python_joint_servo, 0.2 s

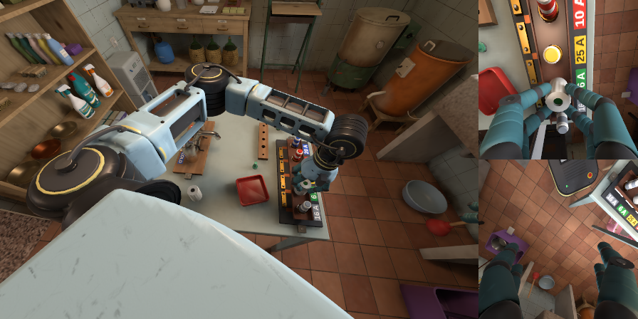R joints 111 76 -88 117 105 -108 -25, 388 -322 254, 0 0 -100, 38 93 0, 112, tips 19 -66 131, 19 66 131, -19 66 131, -19 -66 131. L joints 86 17 -92 102 -95 87 17, 397 -11 84, -1 1 -100, 38 -92 -1, 18, tips 19 17 130, 19 -17 130, -19 -16 130, -19 16 130. Torso joints 706. Base. Head 35 57. Camera 111 38 542, 44 31 -84, 57 -82 0
right.servo_j([1.935, 1.334, -1.535, 2.041, 1.830, -1.877, -0.437])
right.gripper.move(0.112)
right.move_thumb(0.019, -0.066, 0.131)
right.move_index(0.019, 0.066, 0.131)
right.move_middle(-0.019, 0.066, 0.131)
right.move_ring(-0.019, -0.066, 0.131)
left.servo_j([1.496, 0.296, -1.613, 1.773, -1.651, 1.527, 0.303])
left.gripper.move(0.018)
left.move_thumb(0.019, 0.017, 0.130)
left.move_index(0.019, -0.017, 0.130)
left.move_middle(-0.019, -0.016, 0.130)
left.move_ring(-0.019, 0.016, 0.130)
torso.move(0.706)
base.move(0.000, 0.000, 0.000)
head.move(0.610, 0.995)

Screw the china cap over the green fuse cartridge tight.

left.servo_j([1.507, 0.299, -1.623, 1.779, -1.648, 1.513, -0.278])
left.gripper.move(0.003)
left.move_thumb(0.018, 0.008, 0.127)
left.move_index(0.019, -0.004, 0.125)
left.move_middle(-0.019, -0.003, 0.125)
left.move_ring(-0.019, 0.002, 0.125)
